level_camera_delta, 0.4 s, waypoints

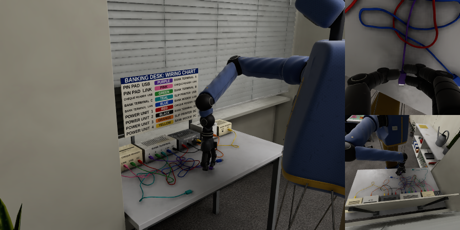R 176 697 1299, 2 100 -7, 43 6 90, 8, tips 0 -17 158, 15 10 159, -15 16 160. Camera 721, -1 29 96, 100 2 0

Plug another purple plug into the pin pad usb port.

R471434486500550499492t500513492i500489494m500487494
